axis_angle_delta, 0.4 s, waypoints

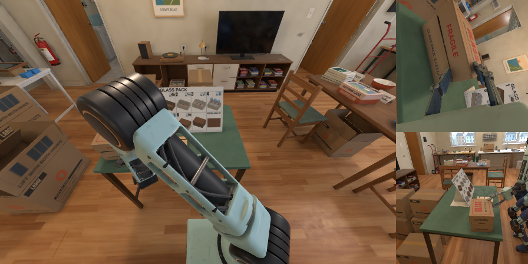R 448 457 119, 80 51 -32, 36 2 93, 64. Base. Camera -1 131 666, 70 -2 -71, -3 -100 0

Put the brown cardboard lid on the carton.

position: 0.0 0.0 -1.0; rotation: -0.68 0.64 -0.37 1.5; gripper: 5.4
base: 0.0 0.0 0.0
